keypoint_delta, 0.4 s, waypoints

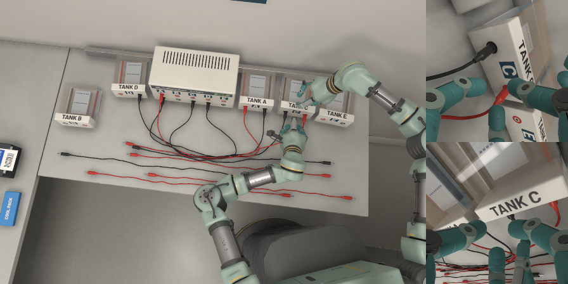R 320 1101 439, -41 91 4, 26 16 -95, 26, tips 0 -21 147, 18 11 147, -18 10 147. L 297 1159 362, 20 58 79, -8 -79 61, 25, tips 0 20 147, 18 -10 147, -18 -11 147. Base. Camera 1242, 0 97 25, 100 0 0

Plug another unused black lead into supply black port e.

R459524424463472511484495540t500500500i500500500m500500500 L368457526523570442550535411t500500500i500500500m500500500 B500500500
